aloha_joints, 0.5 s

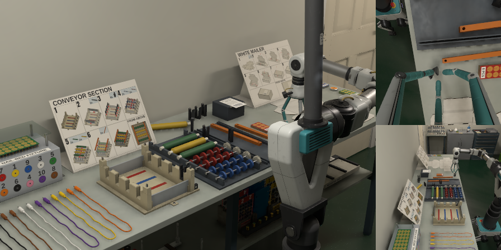R joints 103 87 -92 90 -90 95 -142, 454 -541 84, 0 0 -100, 82 -58 0, 27, tips 0 -20 199, 17 10 199, -17 10 199. Torso joints 276. Base. Camera -863 1286 1033, 68 -62 -39, -67 -74 1
[1.802, 1.525, -1.611, 1.575, -1.576, 1.659, -2.480, 0.15, 0.000, -0.020, 0.199, 0.017, 0.010, 0.199, -0.017, 0.010, 0.199, 0.276, 0.000, 0.000, 0.000]

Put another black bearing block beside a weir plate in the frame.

[1.757, 1.526, -1.634, 1.570, -1.565, 1.593, -2.475, 0.15, 0.000, -0.020, 0.199, 0.017, 0.010, 0.199, -0.017, 0.010, 0.199, 0.276, 0.000, 0.000, 0.000]
